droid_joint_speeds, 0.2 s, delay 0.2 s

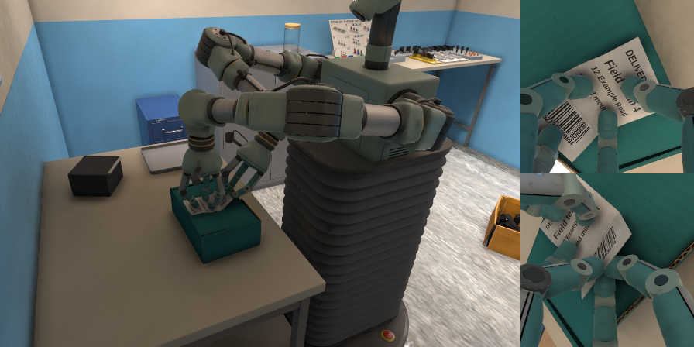R joints 109 6 -112 129 -155 100 94, 454 20 94, 65 6 -76, -76 -6 -65, 0, tips 0 -12 145, 6 1 147, -5 0 147. L joints 107 12 -110 87 -99 90 46, 521 24 89, 1 0 -100, 100 6 1, 27, tips 0 22 146, 19 -11 146, -19 -10 147. Torso joints 268. Base. Camera 726 756 602, -38 -78 -50, -91 42 3

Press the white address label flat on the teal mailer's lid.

[0.00, 0.00, 0.00, 0.00, 0.00, 0.00, 0.00, 0.97, 0.000, 0.000, 0.000, 0.000, 0.000, 0.000, 0.000, 0.000, 0.000, 0.00, 0.00, 0.00, 0.00, 0.00, 0.00, 0.00, 0.80, 0.000, 0.000, 0.000, 0.000, 0.000, 0.000, -0.003, -0.007, -0.002, 0.000, 0.000, 0.000, 0.00]
